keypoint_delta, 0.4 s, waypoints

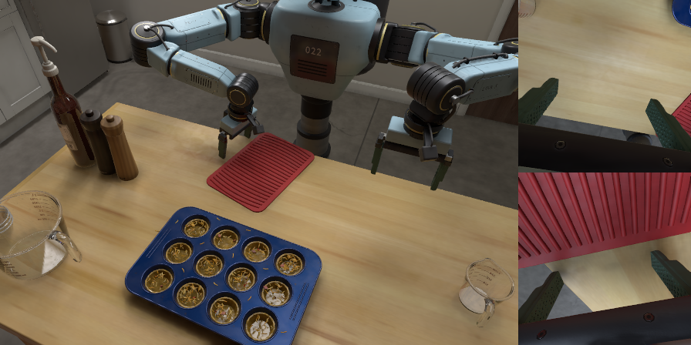R -77 775 920, -15 98 11, -60 0 -80, 110. L 297 574 578, 0 100 0, -92 0 39, 110. Camera 795, 0 70 72, 100 1 0

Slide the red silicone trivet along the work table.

R500508500
